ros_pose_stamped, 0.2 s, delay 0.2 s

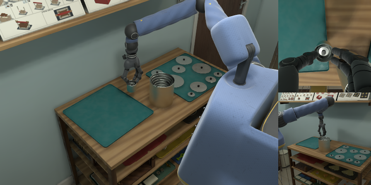R 792 -293 1013, 1 1 -100, -24 -97 -1, 37, tips 0 -30 176, 15 29 178, -15 29 178. Base. Camera -160 812 2081, 49 -61 -63, -78 -62 -1
pose: {position: {x: 0.7915, y: -0.2928, z: 1.0126}, orientation: {x: -0.992, y: 0.123, z: -0.004, w: 0.005}}
gripper: {position: 0.0373}
thumb: {thumb_x: 0.0000, thumb_y: -0.0304, thumb_z: 0.1764}
index: {index_x: 0.0152, index_y: 0.0294, index_z: 0.1781}
middle: {middle_x: -0.0152, middle_y: 0.0294, middle_z: 0.1781}
base: {forward: 0.0000, left: 0.0000, turn_left: 0.000}

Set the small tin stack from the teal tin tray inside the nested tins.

pose: {position: {x: 0.7435, y: -0.3317, z: 1.0961}, orientation: {x: -1.000, y: 0.023, z: -0.001, w: 0.002}}
gripper: {position: 0.0223}
thumb: {thumb_x: 0.0000, thumb_y: -0.0124, thumb_z: 0.1703}
index: {index_x: 0.0152, index_y: 0.0154, index_z: 0.1741}
middle: {middle_x: -0.0152, middle_y: 0.0154, middle_z: 0.1741}
